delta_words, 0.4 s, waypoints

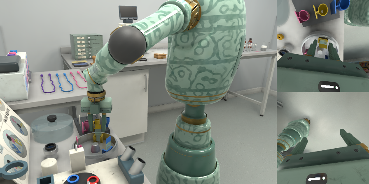R 351 193 1578, 0 100 0, 41 0 91, 110. L -156 409 743, -1 100 -4, 100 1 -2, 38. Base. Camera 483, 0 33 94, 100 -1 0

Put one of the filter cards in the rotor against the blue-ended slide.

R right 0 L left 5 up 39 away 6 ccw 6
